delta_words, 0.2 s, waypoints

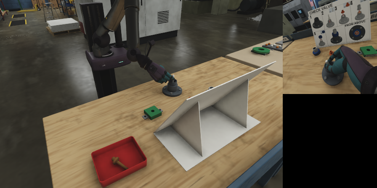R 146 426 774, 75 62 24, 30 0 -95, 0, tips 15 37 124, 16 57 124, 6 45 63, -10 42 56, -22 41 51. Base. Camera 1374, -2 56 83, 100 4 0

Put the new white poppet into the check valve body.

R down 5t501509497i501492497m500500500r500500500l501500500 B500500500
